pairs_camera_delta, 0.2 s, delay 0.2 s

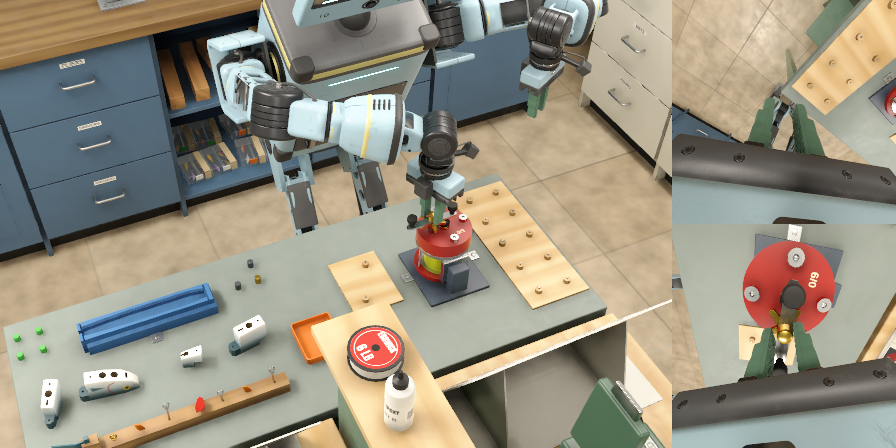R 196 -20 1781, 2 70 71, 71 49 -51, 23. L 444 -257 1937, 2 70 71, -63 56 -53, 23. Base. Camera 1424, -2 -70 -71

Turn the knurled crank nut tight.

R: position x=+1 y=-5 z=-6 rotation rx=-0.7 ry=-12.4 rz=-13.0 | L: position x=+0 y=+0 z=+0 | base forward=+0 left=+0 turn_left=+0.0
